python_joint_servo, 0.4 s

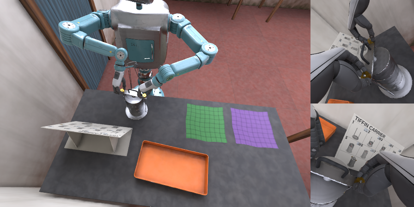R joints 112 21 -109 114 64 -83 122, 477 -65 232, 1 11 -99, 92 -40 -3, 16, tips 15 29 124, 21 58 124, 5 63 125. L joints 90 42 -87 101 96 -49 -12, 494 80 232, -1 -10 -99, -39 91 -9, 16, tips 17 -32 123, 21 -65 126, 4 -62 125. Torso joints 341. Base. Camera 988 185 965, -51 -4 -86, -10 99 2
right.servo_j([1.947, 0.367, -1.907, 1.986, 1.116, -1.456, 2.128])
right.gripper.move(0.016)
right.move_thumb(0.015, 0.029, 0.124)
right.move_index(0.021, 0.058, 0.124)
right.move_middle(0.005, 0.063, 0.125)
left.servo_j([1.573, 0.738, -1.517, 1.754, 1.684, -0.856, -0.205])
left.gripper.move(0.016)
left.move_thumb(0.017, -0.032, 0.123)
left.move_index(0.021, -0.065, 0.126)
left.move_middle(0.004, -0.062, 0.125)
torso.move(0.341)
base.move(0.000, 0.000, 0.000)

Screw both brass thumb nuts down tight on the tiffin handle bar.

right.servo_j([1.926, 0.181, -1.877, 1.701, 1.435, -1.718, 2.570])
right.gripper.move(0.000)
right.move_thumb(0.018, 0.051, 0.117)
right.move_index(0.021, 0.050, 0.121)
right.move_middle(0.004, 0.052, 0.121)
left.servo_j([1.502, 0.577, -1.377, 1.408, 2.056, -1.237, -1.080])
left.gripper.move(0.002)
left.move_thumb(0.017, -0.050, 0.118)
left.move_index(0.020, -0.047, 0.120)
left.move_middle(0.005, -0.055, 0.122)
torso.move(0.339)
